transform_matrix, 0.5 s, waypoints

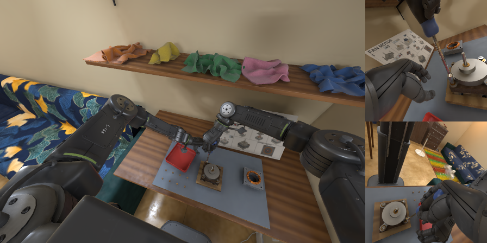R 471 1 247, -5 -13 -99, -73 68 -6, 19, tips 12 22 105, 19 51 105, 5 56 105, -8 36 46, -18 35 43. L 518 45 126, -7 -32 -94, -59 78 -22, 26, tips 12 -20 104, 20 -59 106, 5 -58 105, -8 -34 55, -18 -33 50. Base. Camera 132 28 753, 66 23 -71, 33 -94 0
right matrix: -0.686 -0.727 -0.046 0.471 -0.717 0.685 -0.129 0.001 0.126 -0.056 -0.991 0.247; gripper: 0.019; thumb: 0.012 0.022 0.105; index: 0.019 0.051 0.105; middle: 0.005 0.056 0.105; ring: -0.008 0.036 0.046; little: -0.018 0.035 0.043
left matrix: -0.804 -0.591 -0.068 0.518 -0.542 0.775 -0.324 0.045 0.244 -0.223 -0.944 0.126; gripper: 0.026; thumb: 0.012 -0.020 0.104; index: 0.020 -0.059 0.106; middle: 0.005 -0.058 0.105; ring: -0.008 -0.034 0.055; little: -0.018 -0.033 0.050
base: 0.000 0.000 0.000

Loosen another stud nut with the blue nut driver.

right matrix: -0.992 0.019 -0.125 0.469 0.026 0.998 -0.054 0.007 0.124 -0.057 -0.991 0.251; gripper: 0.004; thumb: 0.012 0.031 0.102; index: 0.019 0.049 0.104; middle: 0.005 0.050 0.103; ring: -0.009 0.035 0.047
left matrix: -0.804 -0.591 -0.069 0.518 -0.542 0.775 -0.323 0.045 0.244 -0.223 -0.944 0.126; index: 0.020 -0.059 0.105; middle: 0.005 -0.059 0.105; ring: -0.008 -0.034 0.056; little: -0.018 -0.033 0.049
